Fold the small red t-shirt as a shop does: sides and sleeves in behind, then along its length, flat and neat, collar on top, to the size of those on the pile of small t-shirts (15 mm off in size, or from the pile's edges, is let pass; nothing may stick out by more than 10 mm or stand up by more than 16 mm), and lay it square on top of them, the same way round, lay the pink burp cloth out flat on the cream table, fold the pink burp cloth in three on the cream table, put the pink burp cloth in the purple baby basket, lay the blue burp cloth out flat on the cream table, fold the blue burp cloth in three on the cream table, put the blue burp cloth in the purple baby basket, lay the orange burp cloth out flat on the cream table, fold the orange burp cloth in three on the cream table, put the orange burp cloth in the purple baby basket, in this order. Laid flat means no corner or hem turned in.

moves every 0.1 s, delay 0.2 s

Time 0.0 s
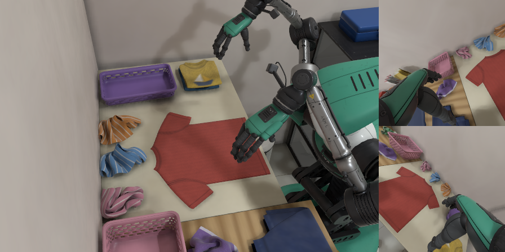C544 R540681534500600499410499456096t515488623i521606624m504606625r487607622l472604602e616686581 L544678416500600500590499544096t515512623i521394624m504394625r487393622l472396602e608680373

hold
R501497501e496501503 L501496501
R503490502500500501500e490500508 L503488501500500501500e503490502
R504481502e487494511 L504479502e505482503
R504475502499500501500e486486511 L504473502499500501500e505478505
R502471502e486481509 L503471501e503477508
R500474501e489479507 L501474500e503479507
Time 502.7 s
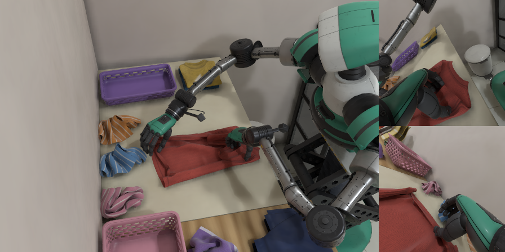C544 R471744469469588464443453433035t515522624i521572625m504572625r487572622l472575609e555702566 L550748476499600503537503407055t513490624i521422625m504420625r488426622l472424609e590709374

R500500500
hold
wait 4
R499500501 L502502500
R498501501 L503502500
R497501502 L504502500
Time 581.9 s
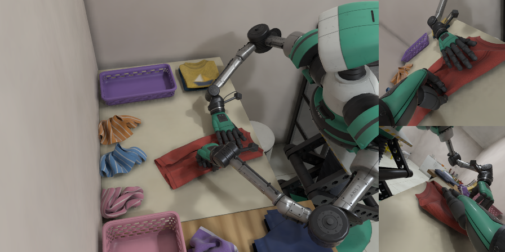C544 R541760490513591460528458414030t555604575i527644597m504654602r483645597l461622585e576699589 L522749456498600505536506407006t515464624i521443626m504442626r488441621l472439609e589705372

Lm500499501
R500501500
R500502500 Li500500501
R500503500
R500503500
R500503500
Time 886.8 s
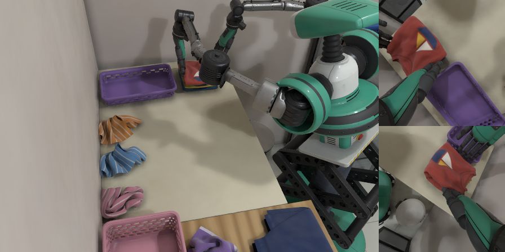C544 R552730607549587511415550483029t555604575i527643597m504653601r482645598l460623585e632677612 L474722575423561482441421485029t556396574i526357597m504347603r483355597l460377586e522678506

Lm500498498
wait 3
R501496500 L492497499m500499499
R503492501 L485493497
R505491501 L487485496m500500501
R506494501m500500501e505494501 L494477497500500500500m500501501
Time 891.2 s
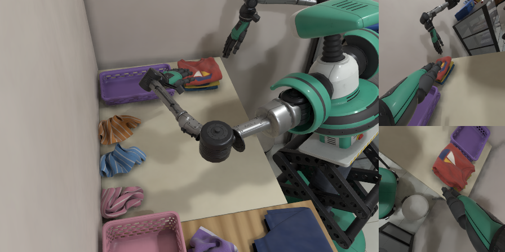C544 R565722608549587510415550483029t555604575i527643597m504653602r482645598l460623585e645673616 L490723525512597522454525415029t556396574i527357597m504347602r483355597l460377586e521689431

L513505516504493499500
L513505517504492499500
L513506517504491499500
L513507518504491499500
L514509520505491499500
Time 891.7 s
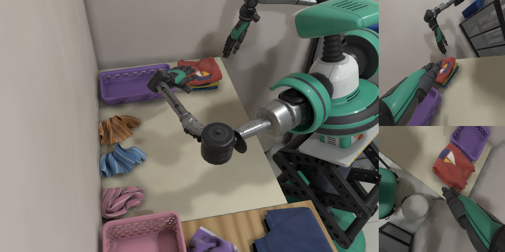C544 R565722608549587510415550483029t555604575i527643597m504653602r482645598l460623585e645673616 L494725532511595528463530412029t556396574i527357597m504347602r483355597l460377586e522690429

L514512520506490499500
L514513521506490499500
L514513521506489498500
L514514522506489498500
L513516522506489499500
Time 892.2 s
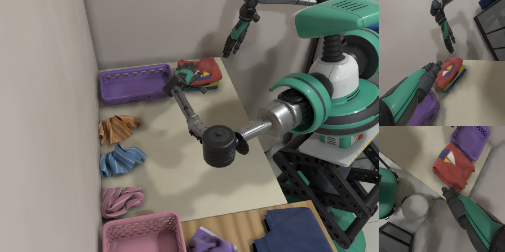C544 R565722608549587510415550483029t555604575i527643597m504653602r482645598l460623585e645673616 L501730543507592538479538410029t555396574i527357597m504347602r483355597l460377586e523691427

L513516523506489500500
L512517522505489500500
L510514518504491500500
L507511513504494500500e495500509
L505510510503495500500
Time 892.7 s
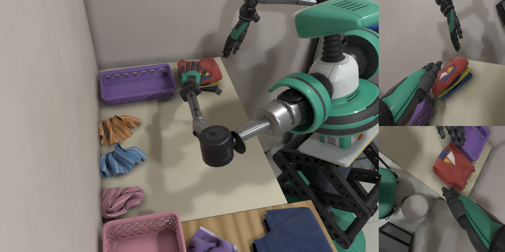C544 R565722608549587510415550483029t555604575i527643597m504653602r482645598l460623585e645673616 L507739555500588547499547412029t555396574i527357597m504347602r483355597l460377586e521693430

L505511509503496500500
L504516506502496500500
L501519503502497500500
L499520500
L499520500
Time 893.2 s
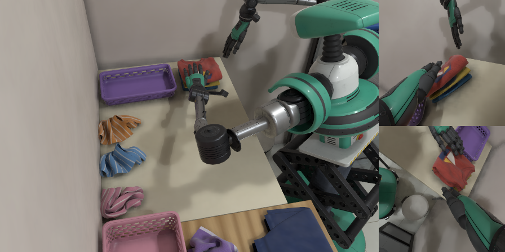C544 R565722608549587510415550483029t555604575i527643597m504653602r482645598l460623585e645673616 L510745561496585552507552415029t555396574i527357597m504347602r483355597l460377586e519697434

L500521500
L500518500
L499510499
hold
Ll500501500
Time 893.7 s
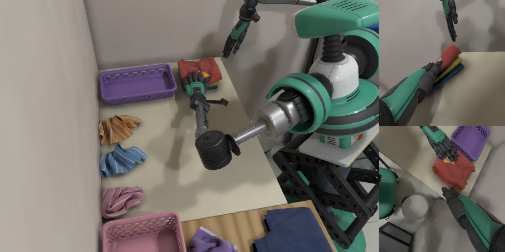C544 R565722608549587510415550483029t555604575i527643597m504653602r482645598l460623585e645673616 L510756562495585553508553416029t556396574i527357597m504346601r483355597l460377585e520704436

Lm500501501l500501499
Ll500500499
Ll500501499
Lm500501501r499501501l500501499
L501502500l500501498
Lt500500501l499497494
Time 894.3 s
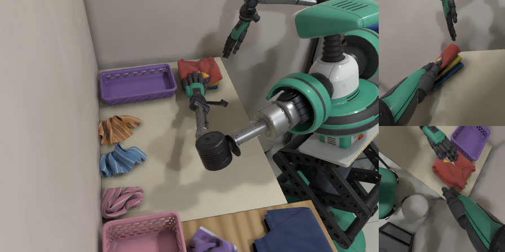C544 R565722608549587510415550483029t555604575i527643597m504653602r482645598l460623585e645673616 L510756562495584553508554416029t556396574i527357597m505347601r483355597l461379587e520704435

Lr500501501l499497493
Ll499498496
Lt501501501
Lt500500501m499500501l500501503
L500497499l501501504
L500488499t501500500
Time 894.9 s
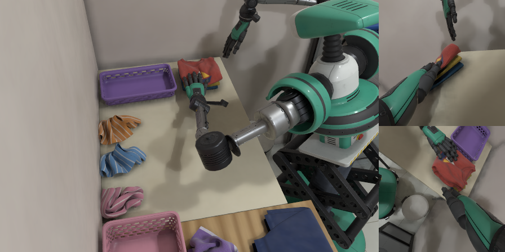C544 R565722608549587510415550483029t555604575i527643597m504653602r482645598l460623585e645673616 L510756562495584553508554416029t556396574i527357597m505347602r482355597l459376581e520705435

L500479500t498499500m500501502r500501501
L501475500t501500500
L502477500t498499500m501499499r500499500
L504484501t498499500m500500499
L511490503m500500499
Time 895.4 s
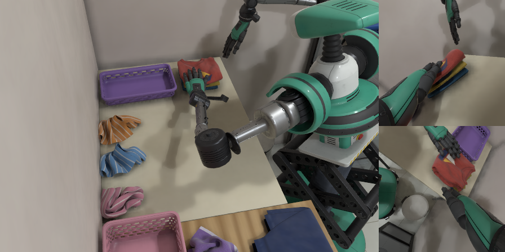C544 R565722608549587510415550483029t555604575i527643597m504653602r482645598l460623585e645673616 L510749562495585553508553416029t556396575i527357597m504347603r482356598l460377585e520700435

L524494507m500500499r500500499
L533496510r500499498
L535497511r500500499
L529499509t501500500
L517503505r500501501
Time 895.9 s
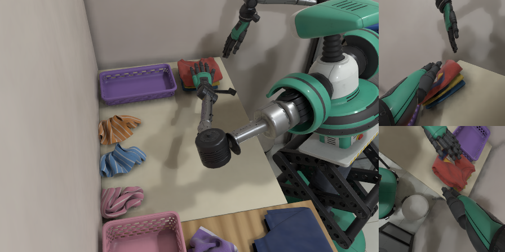C544 R565722608549587510415550483029t555604575i527643597m504653602r482645598l460623585e645673616 L519744564495585553508553416029t554396575i527357597m504347602r482355597l460377585e519702435

L507510502t501500500
L502518501
L501524500t499500500
L500527500t497499500
L500523500
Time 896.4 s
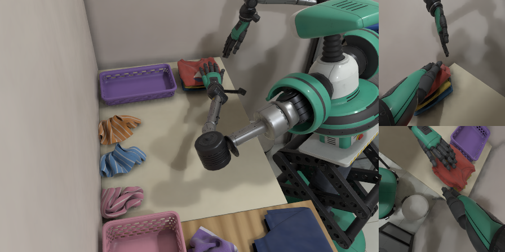C544 R565722608549587510415550483029t555604575i527643597m504653602r482645598l460623585e645673616 L527748567495585553508553416029t556396575i527357597m504347602r482355597l460377585e520708438

L500513500t499499500
Lt502501500
hold
Lt498499500
Lt499500500i500501502m500501501l500501501
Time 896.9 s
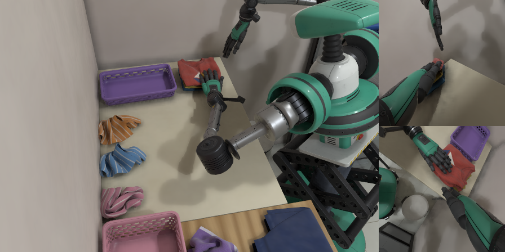C544 R565722608549587510415550483029t555604575i527643597m504653602r482645598l460623585e645673616 L527756567495584553508554416030t555396574i527356596m504346601r482355597l460377585e521713439

Lt501500500
Lm500501502r501500501
Li500502503l499501501
hold
Lt499500500r500501502
Li500501501r500501501
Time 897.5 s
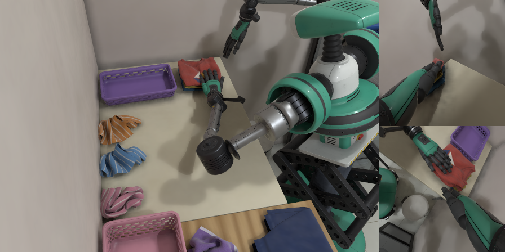C544 R565722608549587510415550483029t555604575i527643597m504653602r482645598l460623585e645673616 L527756567495584554508554416031t556396574i527355596m504346602r483354597l460377585e521713439

Lr499500500
Lr500499498
Li501501500m501501501r500499498
Li501500499r500498497l501500500
Li501500499r500499498
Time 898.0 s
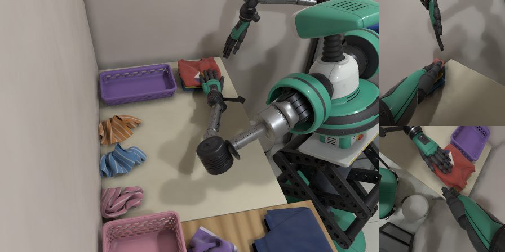C544 R565722608549587510415550483029t555604575i527643597m504653602r482645598l460623585e645673616 L527756567495584554508554416030t555396574i527356596m504347602r482355598l460378585e521713439

Li500500499m501500500
Li500500498m500500499r500499497
Li501499497r499498495
Li501498495
Li501498495r499497493
Li500501499r500499497
Li500501500m500501501r500501502
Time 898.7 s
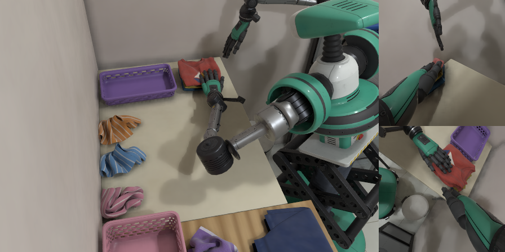C544 R565722608549587510415550483029t555604575i527643597m504653602r482645598l460623585e645673616 L527757567495584554508554416031t555396574i527355594m505347601r482355596l460377585e521713439

Li500502502m500501502
Li499502503r500502504
Li499502504r500502504
L500497500i499503505r500501502
L500487500m499501502l499500501
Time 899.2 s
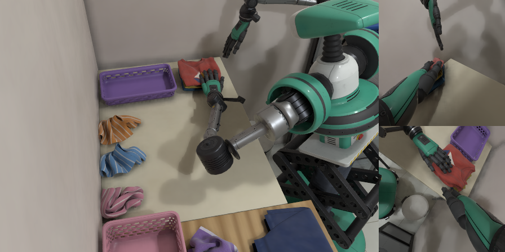C544 R565722608549587510415550483029t555604575i527643597m504653602r482645598l460623585e645673616 L527757567495585553508553416031t555396574i527355593m505346601r482354595l460377585e521713439

L500479500i500503504r501501501
L500476501m500501500
L500479504i500499500m500500499l500500499e494487504
L497486512499501500500m500500499l501500500e492492513
L493491522498501500500i500498499m500501500r499499500
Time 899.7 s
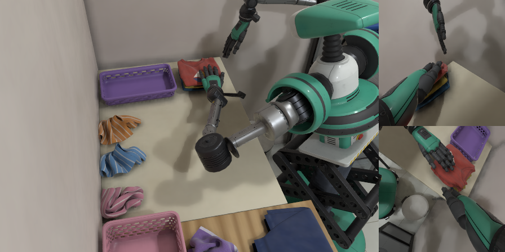C544 R565722608549587510415550483029t555604575i527643597m504653602r482645598l460623585e645673616 L527749567495585553508553416028t555396574i527359598m504347603r483356598l460377585e520709438

L490494534497502500500m500501500
L489496538497502500500m500496495
L491497532498501500500r500500499
L494501522499501500500r500501500
L497509511
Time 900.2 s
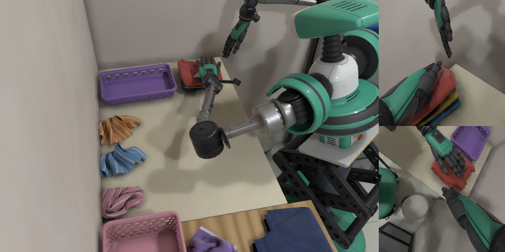C544 R565722608549587510415550483029t555604575i527643597m504653602r482645598l460623585e645673616 L523745580496587549506550413027t555396574i527356597m504353609r482355597l460377585e515707452

L499518503500500500500
L500524500
L500524500r500499500
L500515500
hold
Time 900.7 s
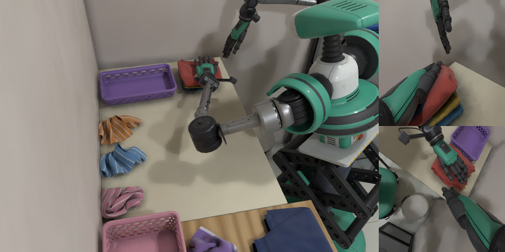C544 R565722608549587510415550483029t555604575i527643597m504653602r482645598l460623585e645673616 L521751586497588548506548413028t555396574i527356597m504350606r482356598l460377585e515711459

Lm500497495r500500499
Lm500501500r500501500
Lm500497496
Lt501500500m500496494
Lm500494492
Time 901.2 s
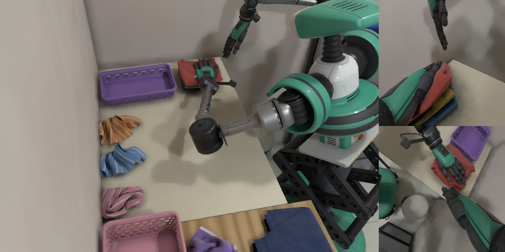C544 R565722608549587510415550483029t555604575i527643597m504653602r482645598l460623585e645673616 L521754586497587548506549413028t555396574i527356597m504350607r482355597l460377585e515712459

Lm500495492
Lm500500499
Lt499500501
hold
Lm500496494
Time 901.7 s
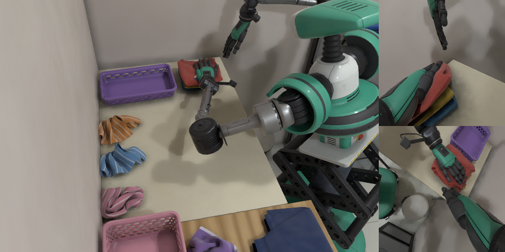C544 R565722608549587510415550483029t555604575i527643597m504653602r482645598l460623585e645673616 L521754586497587548505549413029t557396574i527356597m504349605r482355597l460377585e515712459

Lt500500501m500494492
L499501500m500494492
L499491500t501500500m500500499
L499482500
L500478500
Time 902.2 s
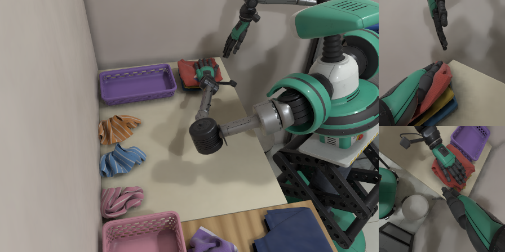C544 R565722608549587510415550483029t555604575i527643597m504653602r482645598l460623585e645673616 L521754586497588548506548413029t557397575i527356597m504348605r482355597l460377585e515712459

L498482499t499500500m500495494
L489489497t498499500
L478495494e497483495
L467498491t499500500
L462498490
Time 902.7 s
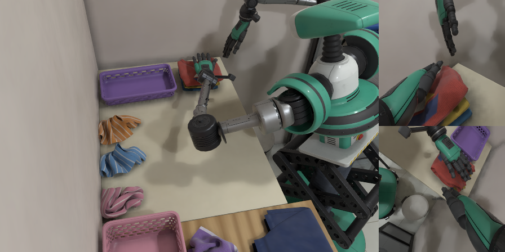C544 R565722608549587510415550483029t555604575i527643597m504653602r482645598l460623585e645673616 L518746586497587548506548413029t557397574i527356597m504350606r482356597l461377585e514707458

L469499492t499500500m500501500
L479502495
L489510497t500499500m500497496
L496517499
L499524499m500494493
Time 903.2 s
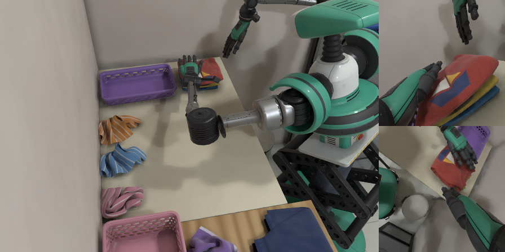C544 R565722608549587510415550483029t555604575i527643597m504653602r482645598l460623585e645673616 L503746582497587549505549413027t555396574i527356597m504353609r482356597l461377585e512698455

L500523500t501500500
L500514500t499500500
Lt499500500m500501500
L500503499t499500500m500500499
Lt498499500m500500499
